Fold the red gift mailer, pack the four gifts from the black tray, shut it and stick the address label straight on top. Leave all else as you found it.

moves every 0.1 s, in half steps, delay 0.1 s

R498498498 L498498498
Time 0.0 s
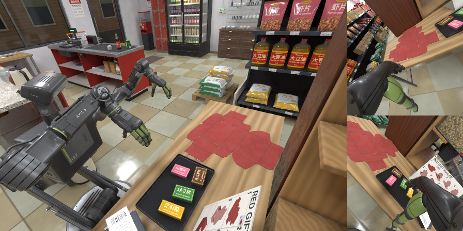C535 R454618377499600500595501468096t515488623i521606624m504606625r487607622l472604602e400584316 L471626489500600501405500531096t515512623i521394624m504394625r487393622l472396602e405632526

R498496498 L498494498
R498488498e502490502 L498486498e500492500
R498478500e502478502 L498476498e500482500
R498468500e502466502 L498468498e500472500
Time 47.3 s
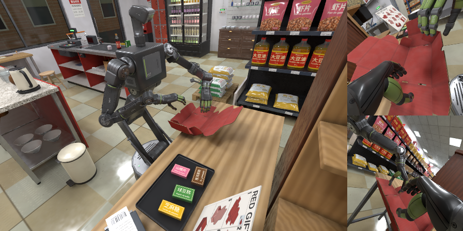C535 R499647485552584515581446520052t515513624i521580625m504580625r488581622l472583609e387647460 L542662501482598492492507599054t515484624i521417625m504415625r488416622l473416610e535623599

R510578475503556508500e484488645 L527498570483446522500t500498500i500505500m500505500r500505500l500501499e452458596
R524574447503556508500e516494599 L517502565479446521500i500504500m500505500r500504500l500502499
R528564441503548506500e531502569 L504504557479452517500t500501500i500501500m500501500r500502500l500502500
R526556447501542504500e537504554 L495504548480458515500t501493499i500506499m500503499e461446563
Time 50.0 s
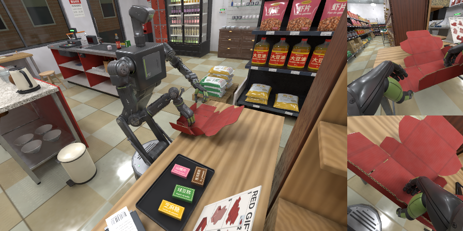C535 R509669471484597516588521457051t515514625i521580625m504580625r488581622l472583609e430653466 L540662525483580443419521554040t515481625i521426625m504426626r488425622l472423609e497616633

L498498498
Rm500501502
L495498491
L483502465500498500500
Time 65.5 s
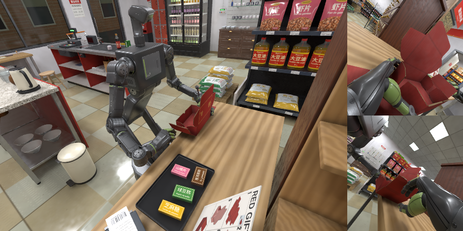C535 R487659421557559558541419542025t515527624i524567625m506567625r490540566l479539560e407644438 L537665494450517415415511552096t515533610i522374610m504375613r488377611l471379588e488648598

R534506547495492503500
R537494552495490503500
R535490551497490504500
R532476547497490504500
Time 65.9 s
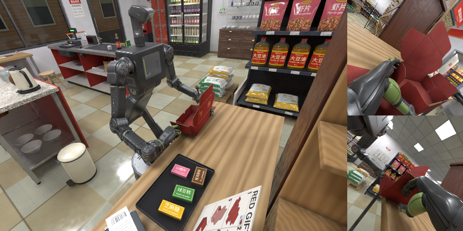C535 R494660432551561560539421547025t515527624i524567625m506567625r490540566l479539560e410646440 L537665494450517415415511552096t515533609i522375610m504376614r488379613l471380589e488648598

R529464540495490503500 Lt499496503
R526460534497490504500 Li500503502
R522462531498492502500
R514476518
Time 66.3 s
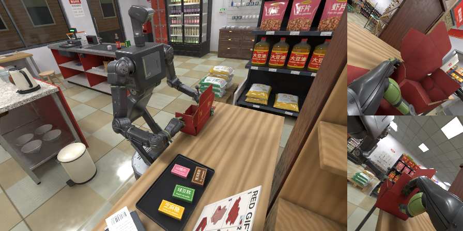C535 R499653441545564562538423552025t515527624i524567625m506567625r490540566l479539560e414646441 L537665494450517415415511552096t515532610i522375611m504376614r488379613l471380589e488648598

R505492507500498500500
R502498500
hold
R502500500 Lt499498501
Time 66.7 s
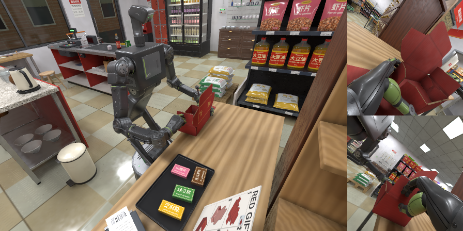C535 R500651442544564563537423553025t515527624i524567625m506567625r490540566l479539560e415646441 L537665494450517415415511552096t515532610i521375611m504376614r488379613l471380589e488648598

R512494516491500507500
R524490534482498514500
R525504538478496515500i500501500
R522522531476496515500 Lt500497502i500503502m500501500l500501501
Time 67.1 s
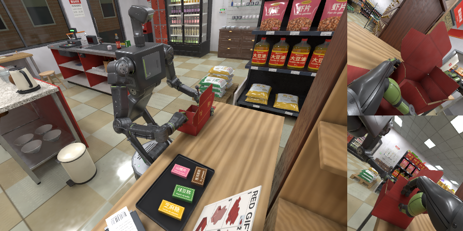C535 R503650447539572557541431560024t515527624i524565625m506567625r490540566l479539560e416646440 L537665494450517415415511552096t515532610i521375611m504376614r488379613l471380589e488648598

R515530520474500515500i500503501
R509532511470502514500
R505528509466504513500 Lt499497502
R505526507464506513500i500499500m500500501 Li501504503
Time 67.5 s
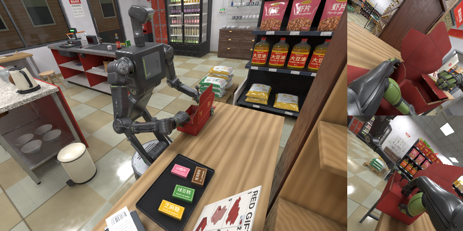C535 R505657450530587540547450573026t515527624i524568626m506568625r490540566l479539560e417645438 L537665494450517415415511552096t516532610i521375611m504377613r488379613l471381590e488648598

R505520507458504512500
R503516506452502513500
R503514505450504513500i500498499m500498500
R503514505450504513500
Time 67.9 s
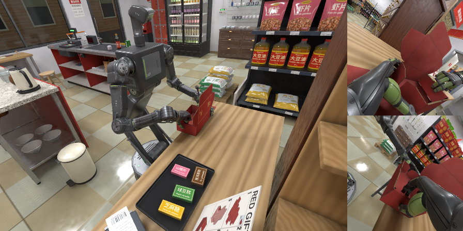C535 R506661451522597508552481583027t515526624i524569626m506568625r490540566l479539560e416643435 L537665494450516415415511552096t516532611i522375611m504377614r488379613l471381590e488648598

R503512505452502511500i500498499
R504510503456502510500i500498500
R504506501473502506500
Ri500498500
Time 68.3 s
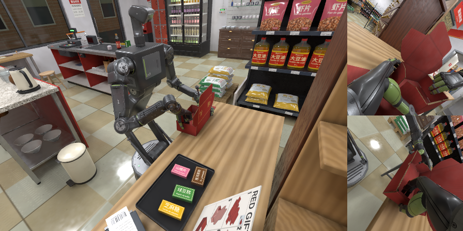C535 R506663451514596475554514583026t515526624i524568625m506567625r490540566l479539560e421641433 L537665494450516415415511552096t516532611i522375611m504377614r488379613l471381590e488648598

Lt500498501i500503501
hold
Rt500505500i500499500m500495500
R498500498i499500500 Lt499497502i501503502
R497500495502500498500t500505500m500499500
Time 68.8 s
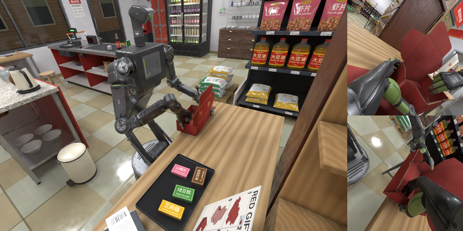C535 R506663451514595473554516583024t515527624i524567625m506566626r490540566l479539560e422641433 L537665494450516415415511552096t516532610i521376611m504377614r488379613l471381590e488648598

R495500495505500497500t500501500i500499500m500498499
R492500497504502499500t501504499i500496500m500495498r500500499l500500499
R494498497504502499500t501508497i500494498m500492497r500500497l501500497
R497498495506500497500t501510497i499493498
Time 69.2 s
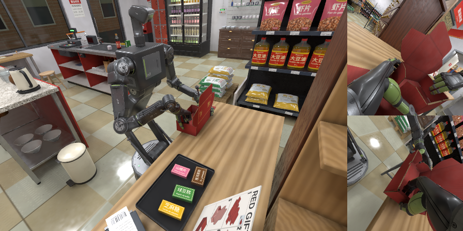C535 R505663450515596475555513583021t515531624i524568626m506567626r490540566l478539560e420641433 L537665494450516415415511552096t516532610i522376611m504377614r488379613l471381590e488648598

R499498496507500495500m499492497r500500497l501501497 Lt500497502i500503502
R498498498507500495500m499492497r500500497l501500497
R498496498506500497500l500500498
R500496498506500497500m500492497r500500497l500500498e495504507
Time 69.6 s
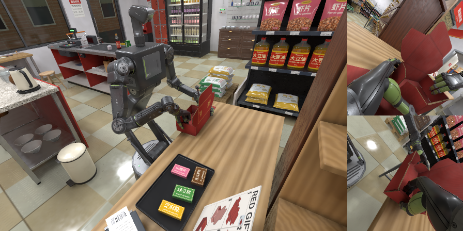C535 R505663450518596480555507583017t515533624i523566625m506565626r490540562l479540556e417641433 L537665494450516415415511552096t516532610i522376611m504377614r488379613l471381590e488648598

Rl500500498
R500498498r500501497l500501498
hold
hold
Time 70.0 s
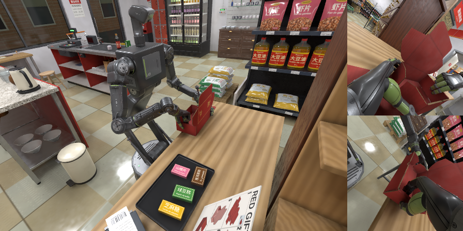C535 R505663450520597483555504583017t515533624i523566625m506565626r490541558l478540553e416642434 L537665494450516415415511552096t516532610i522376611m504377614r488379613l471381590e488648598

Rt502511496i500493498m499491496r500501498l500501499
R500496500t503522492i499488497m499485494r500501499
R500498498505500497500t504531485i498483494m499481491r500501499
R498500498509500493500m499481491r500501499
R498500498511500491500t504531485m499481491l500500499
R500498498511500493500 Lt499497502
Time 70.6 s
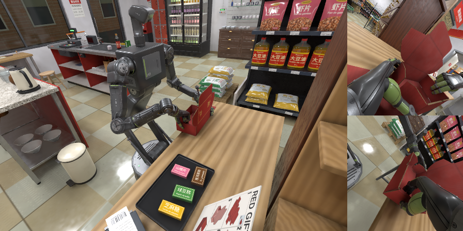C535 R504663450522597486555499583013t515535623i524564625m506563625r490542557l478541552e415642434 L537665494450516415415511552096t516532610i522376611m504377614r488379613l471381590e488648598

R500498500506500497500i498487496
Rr499501499
hold
Li500502501
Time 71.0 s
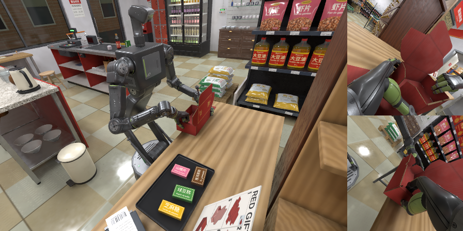C535 R504663449525596491555494583003t514539621i522558623m506558624r489543556l478541551e413642434 L537665494450517415415511552096t516533610i522376611m504377614r488379613l471381590e488648598

Rt504523489i499493497m500488494 Lt500498501l500501501
R503502505t503518493i500495499m500490496 Lm500499500
R503506505498500500500t503514495i500497499m499492497
R503510505496500501500t502511497i500499500m499493497 Lt500496503i500503502m500500501l499500500
R504516503495500505500t502509497i499500500m499494497
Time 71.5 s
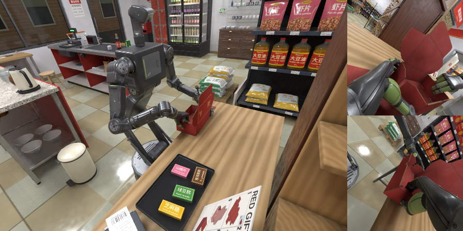C535 R504663449525596490555495583004t515539622i523558624m506558624r489543556l478541551e412642435 L537665494450517415415511552096t516533610i522376611m504376614r488379613l471382591e488648598

R504522503495500505500t502508498i500501500m500495498 Lt499496503i501504502r500501500
R502526500493500505500t502507498m500497499 Lt499497502i501503502
R500528500493500505500i501501500 Lt499498501i500502501l500501501
R500534500495500507500i500499500 L500512498t499499500i500501500
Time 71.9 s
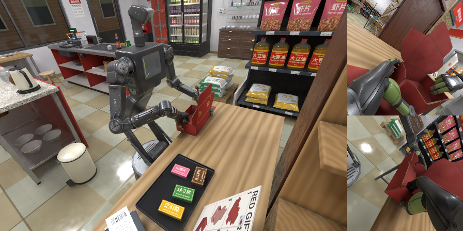C535 R504665449523596485555499583006t515537623i523559624m506558624r489543555l478541551e413642435 L537665494450517415416511552096t516532611i522376612m504377614r488380613l471381590e488648598

R500534500497500508500t501507498i500499500 Lt499500500i499500500l501501501
R498532500499500508500 Li500499500m500499499
R498532500t501507498 Li500500501
Ri500501500 Lt500498501m500501500r500500501l500502502
